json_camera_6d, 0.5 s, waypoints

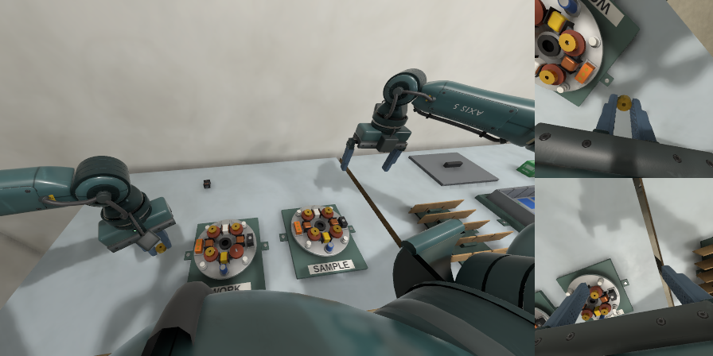R 280 -34 509, -1 73 68, 100 1 0, 110. L -249 158 412, 0 74 68, -83 38 -42, 21. Base. Camera 1296, 0 -74 -68
{"right": {"position": [0.280, -0.034, 0.509], "rotation": [0.009, -0.680, 0.734, 1.000, 0.014, 0.001], "gripper": 0.110}, "left": {"position": [-0.249, 0.158, 0.412], "rotation": [0.565, 0.561, -0.606, -0.825, 0.380, -0.417], "gripper": 0.021}, "base": [0.000, 0.000, 0.000]}

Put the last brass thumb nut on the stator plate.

{"right": {"position": [0.280, -0.034, 0.508], "rotation": [0.009, -0.680, 0.733, 1.000, 0.015, 0.001], "gripper": 0.110}, "left": {"position": [-0.115, 0.150, 0.416], "rotation": [0.965, 0.175, -0.194, -0.261, 0.652, -0.712], "gripper": 0.017}, "base": [0.000, 0.000, 0.000]}
